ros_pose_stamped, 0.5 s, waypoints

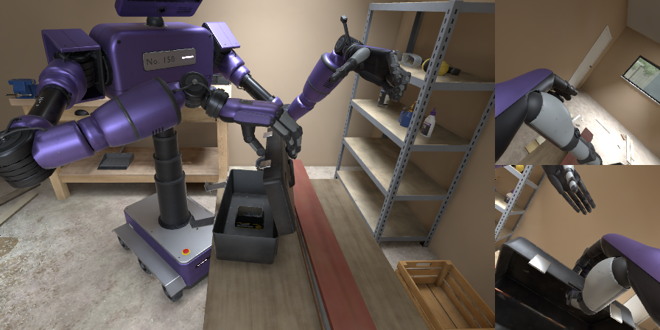R 771 -26 314, 34 28 -90, 71 55 44, 45, tips 28 50 214, 36 118 217, 7 124 218, -22 130 213, -48 133 191. L 902 242 533, 16 -93 -32, -99 -15 -6, 168, tips 26 18 216, 37 -182 218, 7 -183 219, -22 -184 213, -49 -181 180. Camera 1256 -712 733, -59 64 -49, 73 68 2
right_pose: {position: {x: 0.7713, y: -0.0264, z: 0.3144}, orientation: {x: 0.426, y: 0.876, z: 0.205, w: 0.097}}
right_gripper: {position: 0.0447}
right_thumb: {thumb_x: 0.0278, thumb_y: 0.0501, thumb_z: 0.2142}
right_index: {index_x: 0.0365, index_y: 0.1179, index_z: 0.2167}
right_middle: {middle_x: 0.0071, middle_y: 0.1241, middle_z: 0.2175}
right_ring: {ring_x: -0.0216, ring_y: 0.1298, ring_z: 0.2128}
right_little: {little_x: -0.0480, little_y: 0.1335, little_z: 0.1911}
left_pose: {position: {x: 0.9024, y: 0.2425, z: 0.5331}, orientation: {x: 0.605, y: -0.544, z: 0.458, w: 0.359}}
left_gripper: {position: 0.1680}
left_thumb: {thumb_x: 0.0262, thumb_y: 0.0185, thumb_z: 0.2162}
left_index: {index_x: 0.0369, index_y: -0.1823, index_z: 0.2183}
left_middle: {middle_x: 0.0070, middle_y: -0.1829, middle_z: 0.2193}
left_ring: {ring_x: -0.0219, ring_y: -0.1839, ring_z: 0.2128}
left_little: {little_x: -0.0491, little_y: -0.1808, little_z: 0.1800}

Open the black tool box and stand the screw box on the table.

right_pose: {position: {x: 0.8293, y: 0.0148, z: 0.2879}, orientation: {x: 0.430, y: 0.870, z: 0.216, w: 0.105}}
right_gripper: {position: 0.0682}
right_thumb: {thumb_x: 0.0263, thumb_y: 0.0348, thumb_z: 0.2173}
right_index: {index_x: 0.0372, index_y: 0.1289, index_z: 0.2194}
right_middle: {middle_x: 0.0070, middle_y: 0.1292, middle_z: 0.2188}
right_ring: {ring_x: -0.0217, ring_y: 0.1303, ring_z: 0.2128}
right_little: {little_x: -0.0480, little_y: 0.1343, little_z: 0.1911}
left_pose: {position: {x: 0.9025, y: 0.2420, z: 0.5333}, orientation: {x: 0.603, y: -0.545, z: 0.458, w: 0.360}}
